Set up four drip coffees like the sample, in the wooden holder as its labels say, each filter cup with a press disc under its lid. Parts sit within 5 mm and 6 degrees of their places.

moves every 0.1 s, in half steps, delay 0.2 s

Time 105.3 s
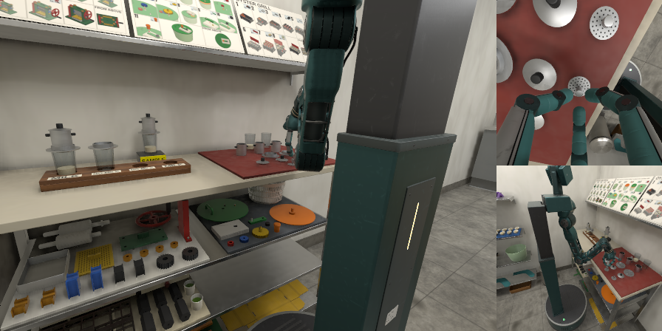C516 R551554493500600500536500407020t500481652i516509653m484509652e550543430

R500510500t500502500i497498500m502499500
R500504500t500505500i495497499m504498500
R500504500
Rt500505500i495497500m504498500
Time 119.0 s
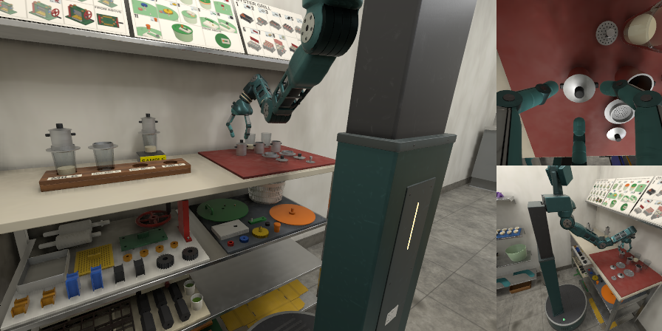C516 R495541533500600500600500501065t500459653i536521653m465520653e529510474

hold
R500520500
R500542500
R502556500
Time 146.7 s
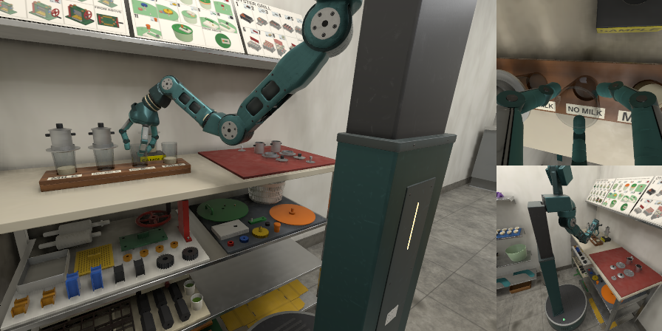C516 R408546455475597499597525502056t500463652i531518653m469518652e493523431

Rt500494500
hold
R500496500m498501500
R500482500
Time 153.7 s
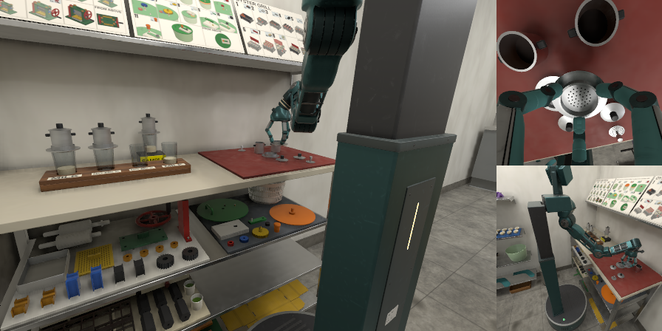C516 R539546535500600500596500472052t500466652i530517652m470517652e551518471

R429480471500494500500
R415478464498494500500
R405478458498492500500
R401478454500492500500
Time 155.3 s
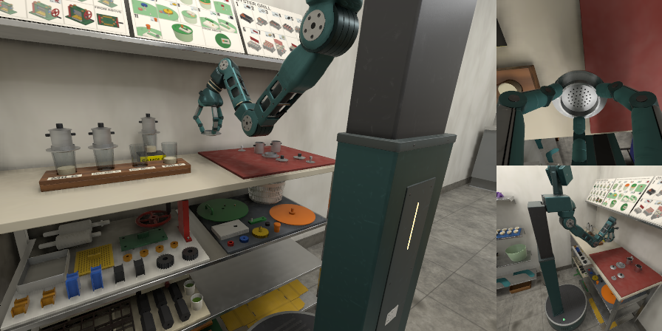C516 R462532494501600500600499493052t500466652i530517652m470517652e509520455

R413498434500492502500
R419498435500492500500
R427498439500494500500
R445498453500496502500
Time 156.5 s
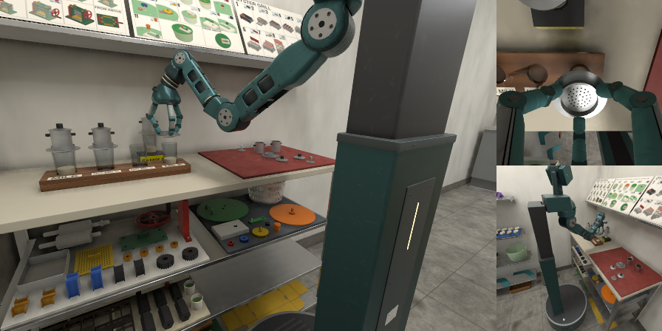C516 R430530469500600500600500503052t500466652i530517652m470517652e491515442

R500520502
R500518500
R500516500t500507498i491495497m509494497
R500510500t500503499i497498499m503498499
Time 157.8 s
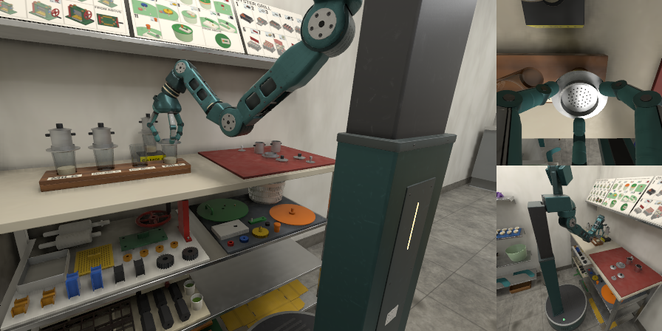C516 R430538469500600500600500503064t500459652i535520652m465520652e493518441

R506466504t500501500i499499500m501500500
R520460510500502500500t500505499i493496498m507496498
R540466523500504500500t500501500i499500500m501500500
R565482539500506500500t500504499i495497499m505497499
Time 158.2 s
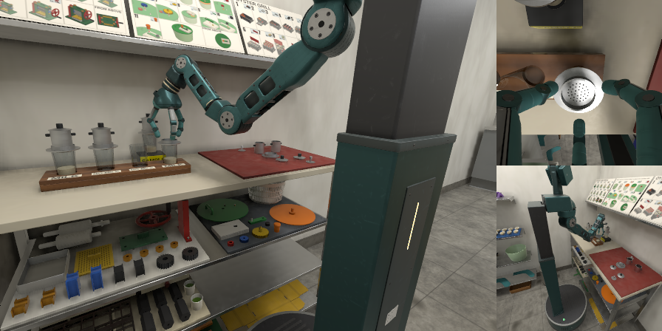C516 R431533469500600500600500502067t500459652i537521653m463521652e492517441

R577498545498508500500t500498501i501500501m499501501
R571506541498508500500
R561512535500506498500
R559516533500506498500
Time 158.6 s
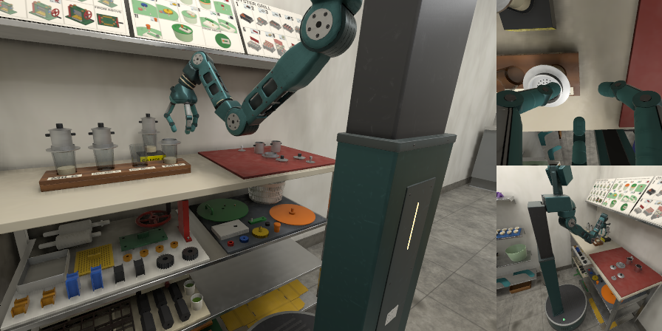C516 R445530477499600500600501497060t500462652i533519652m467519652e498518446

R567518539500508498500
R581522547500508498500
R591524552500508500500
R595524554500510500500
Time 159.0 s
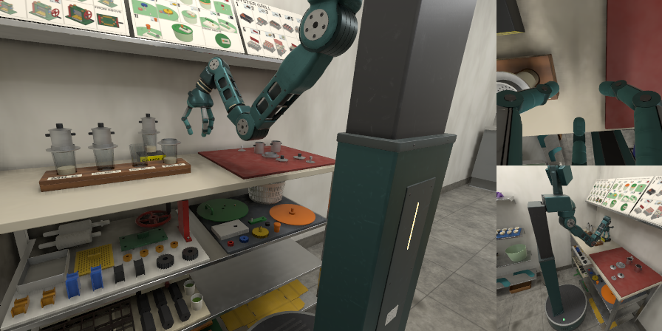C516 R459533485500600500600500492063t500460653i534520653m466520652e506522450

R595524554500510500500
R593524552500508500500
R593526552500508498500
R595526554500510498500
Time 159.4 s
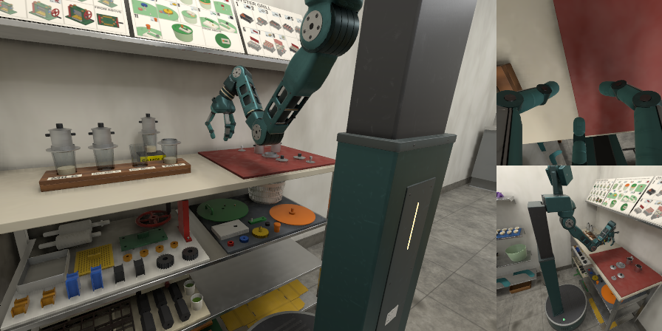C516 R479538497499600500599501485063t500460653i534520653m466520652e519527453

R595526554500510498500
R595524554500510500500
R595524554500510500500
R595524554502510498500
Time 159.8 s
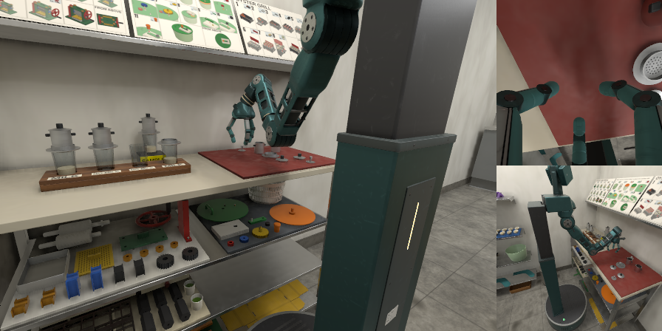C516 R500544509500600500598500479063t500460653i534520653m466520652e531529456

R591524552502508498500
R587524550500508500500
R575520543500508500500
R553512531
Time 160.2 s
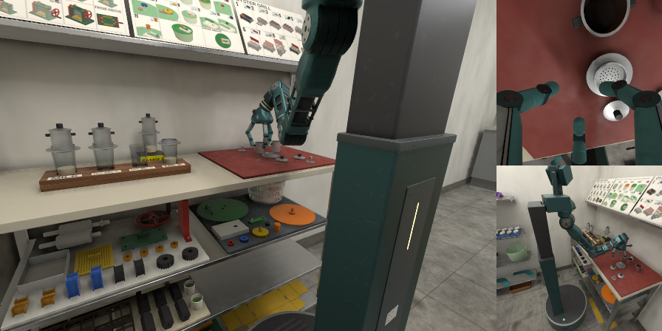C516 R520550520500600500596500472063t500460653i534520653m466520652e541528460

R530506517502504498500
hold
hold
hold
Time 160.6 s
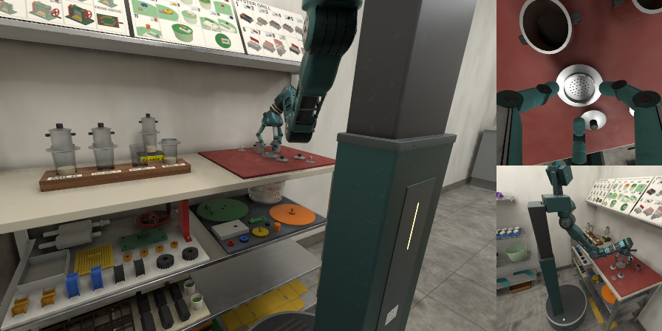C516 R531552526500600500595500468063t500460653i534520653m466520652e547526463

hold
R500516500
R498530500
R498534498
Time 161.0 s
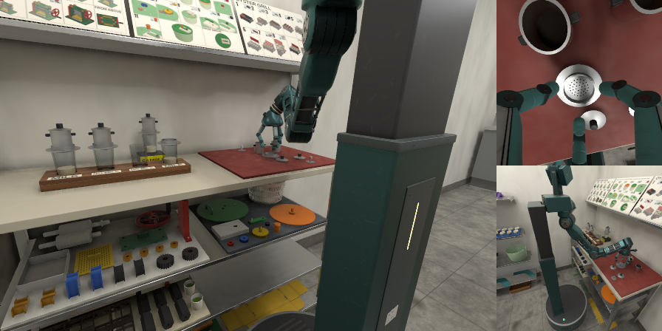C516 R530552526500600500595500468063t500460653i534520653m466520652e547526463

R500530500t500504500i497499500m502499500
R500520500t500506500i496497500m504497500
R500510500
R500506500t500506500i496497500m504497500
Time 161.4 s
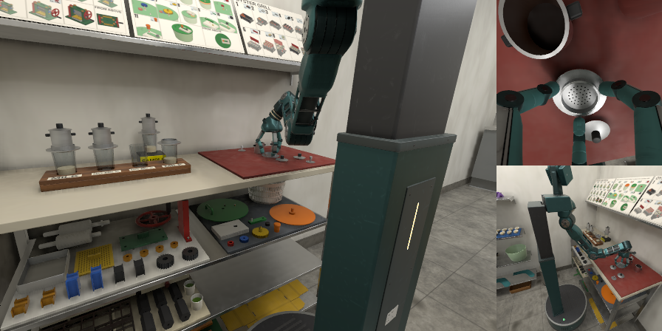C516 R530559526500600500595500468060t500462653i533519653m466519652e547528460

Rt500503499i498499499m502499499
Rt500506498i492496498m508496498
R500504500t500510496i487493495m513493495
Rt500512496i485492495m515492495
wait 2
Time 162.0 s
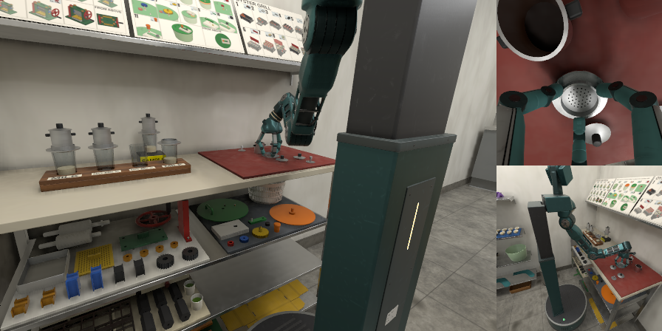C516 R530560526500600500595500468052t500466652i530517652m469518652e547528460

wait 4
R500488498
R496472496
R480454488500498500500
R460446477500496500500
R437450465500494500500
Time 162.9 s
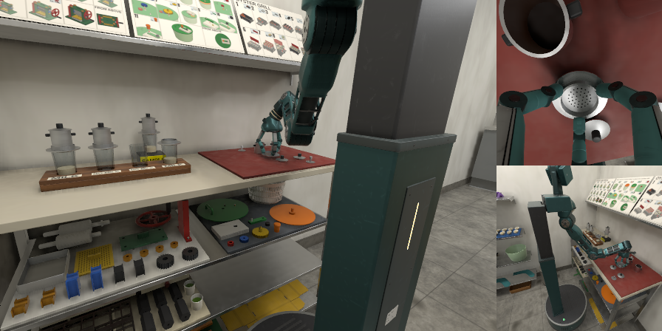C516 R530557526500600500595500468052t500466652i530517652m469518652e547528460

R425460457500494500500
R431474461498494500500
R443482469
R447486471500496502500
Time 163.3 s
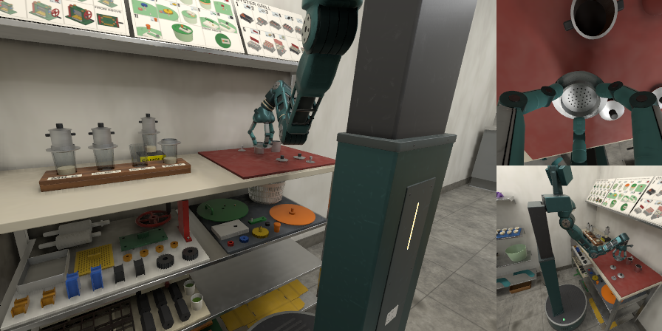C516 R518547519500600501596500471052t500466652i530517652m469518652e541527460

R443486467500494502500
R429484457500494500500
R415480450498494500500
R409480448498492500500
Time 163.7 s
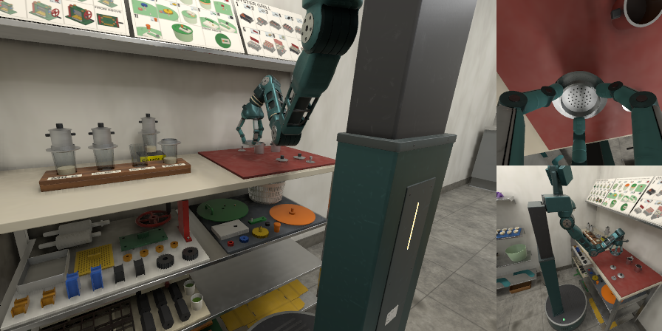C516 R505544512500600500597500475052t500466652i530517652m469518652e535528458

R407478448500492500500
R409478448500492500500
R409478448500492502500
R409478448500492502500
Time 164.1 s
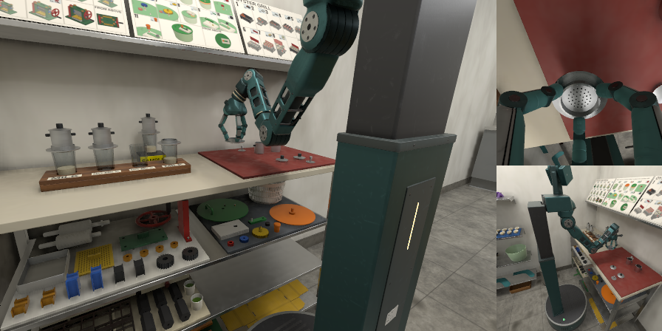C516 R486539501500600500598500480052t500466652i530517652m469518652e524528455

R407478446500492500500
R407478446500494500500
R409478448500494502500
R409476448500492502500
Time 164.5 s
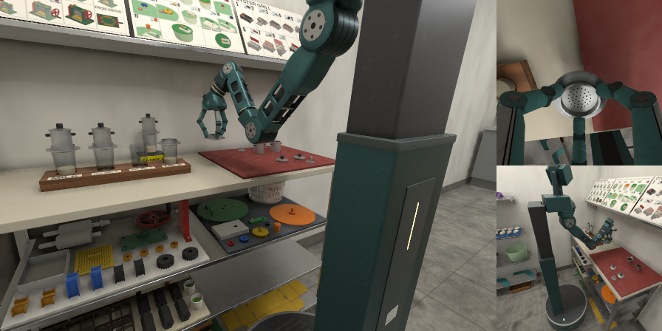C516 R466534489500600500599500486052t500466652i530517652m469518652e512525451

R409478448500492500500
R409478448500492500500
R409478448500492502500
R409478448500492502500
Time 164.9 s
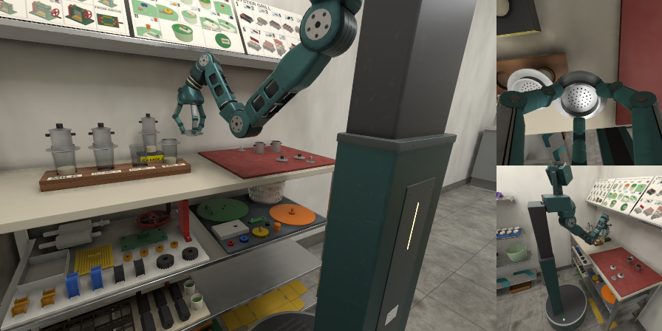C516 R446530478501600500600499491052t500466652i530517652m469518652e499519447

R409478446500492502500
R409484446500492502500
R409492448500494502500
R423508455500494502500
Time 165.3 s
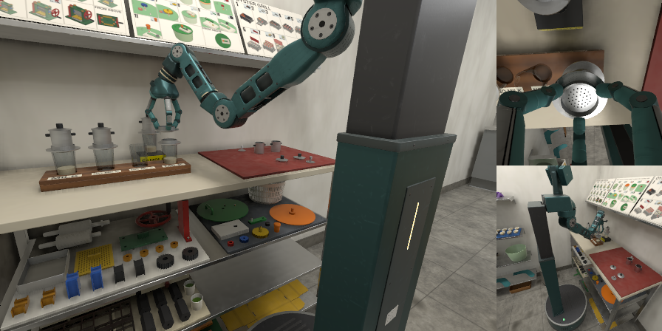C516 R424525465500600500600500498052t500466652i530517652m469518652e484508440

R441522465
R466530481500498502500
R486528492
R498518500
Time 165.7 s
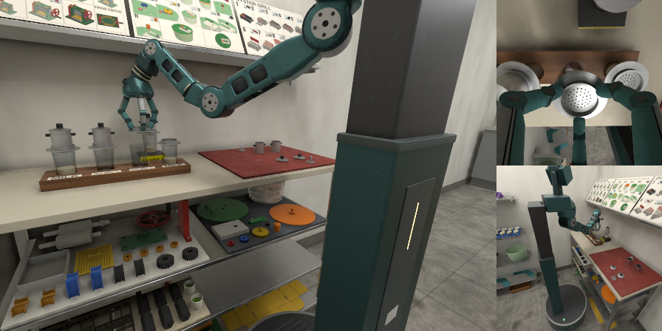C516 R410526456500600500600500502052t500466652i530517652m469518652e479504435

hold
hold
hold
R500512502
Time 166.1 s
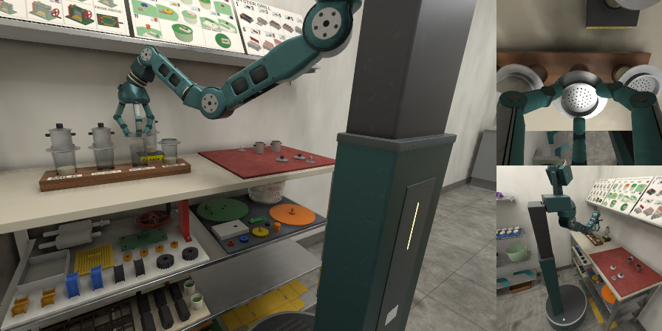C516 R408530455500600500600500502052t500466652i530517652m469518652e479505434

R498524502
R500526502
R500522500
R500518500
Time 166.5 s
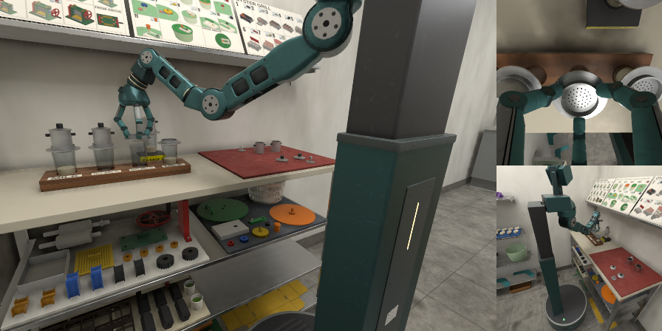C516 R407533455500600500600500502052t500466652i530517652m469518652e479506434

R500514500t500508498i489495497m510494497
R500510500t500503499i496498499m504498499
R500506500t500499500i501500500m499500500
Rt500499500i501501500m499501500
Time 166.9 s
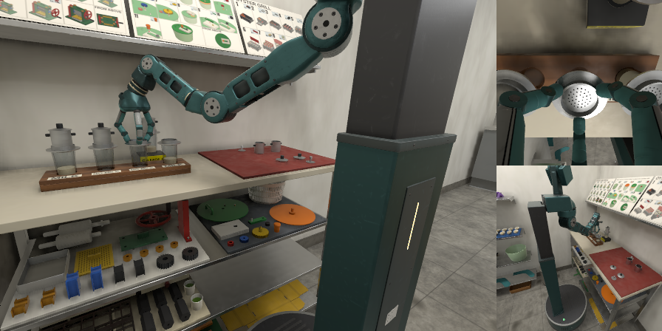C516 R407537455500600500600500502052t500466652i530517652m469518652e481508434

Rt500498500i502501500m499501500
Rt500498500i502501500m498501500
Rt500495500i504502500m496502500
Ri505503500m495503500
Ri505503500m495503500
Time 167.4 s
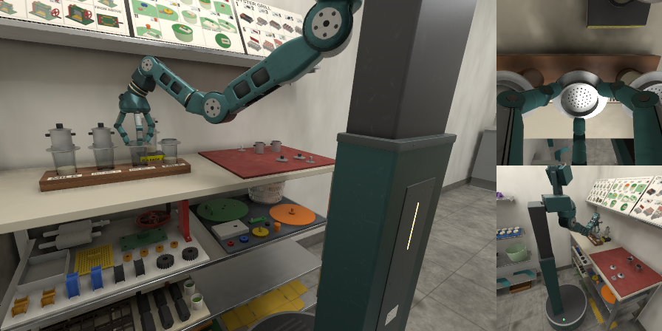C516 R407538455500600500600500502058t500463652i532518652m467519652e481508433

R500494500i505503501m496502501
R500480500t500499500m497502501
R506466504t500505500i496498500m504498500
R520456512500504500500t500511500i490494500m510494500
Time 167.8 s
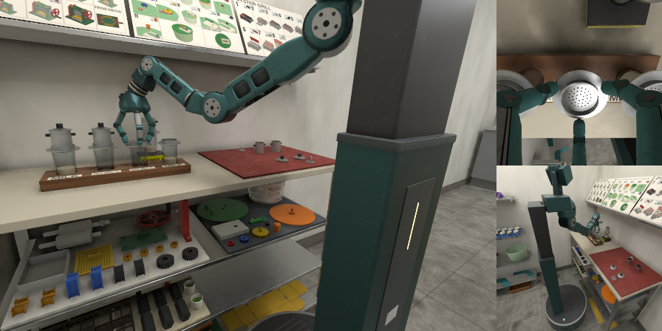C516 R407537455500600500600500502068t500459652i537522652m462522652e481508433

R542460525500510500500t500512500i489494500m511494500
R567474539500516500500t500512500i490494500m511494500
R579490545500518498500t500512500i489494500m511494500
R575500543500516498500t500505500i489494500m511494500
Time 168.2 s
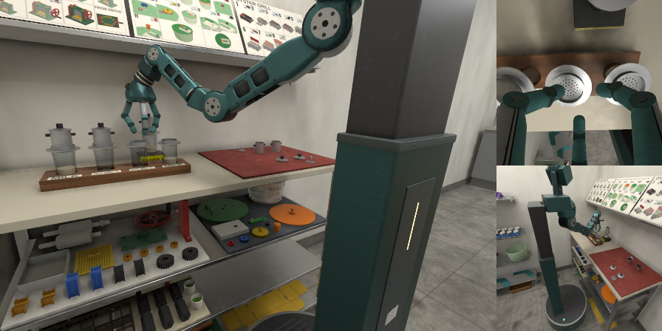C516 R414529459499600500600501497048t500470652i529517653m470517653e481507436

R567506539500514498500t500505500i495497500m506496500
R567510539500516498500t500503500i495497500m505497500
R575512543500518498500t500503499i497498498m503498498
R587512548500520498500t500506497i492495496m508496496
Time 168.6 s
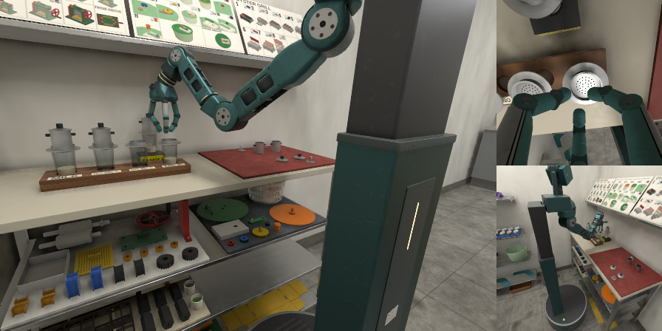C516 R430529468499600500599501485027t500479653i519511653m481511653e489514440

R595512552500522500500t500501499i498499499m502499499
R597514552500522500500t500504499i495497498m505497498
R597514550498522498500t500506498i492495497m508495497
R599514550498522498500t500508497i490494495m511494495
